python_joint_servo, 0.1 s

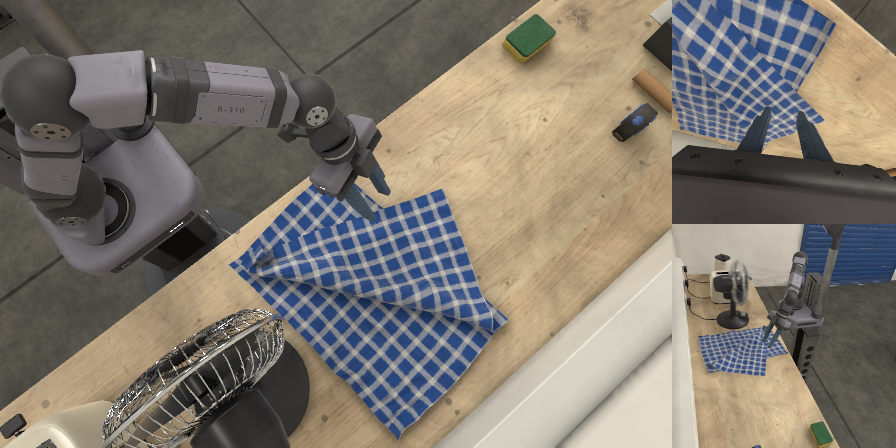R joints -61 18 98 -24 46 54, 377 400 100, 43 15 -89, -35 94 -1, 44. Torso joints 755. Camera 536 183 926, -20 16 -97, 63 78 0
arm.servo_j([-1.061, 0.307, 1.710, -0.424, 0.809, 0.945])
arm.gripper.move(0.044)
torso.move(0.755)

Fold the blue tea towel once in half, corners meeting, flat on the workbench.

arm.servo_j([-1.159, 0.490, 1.527, -0.623, 0.904, 1.357])
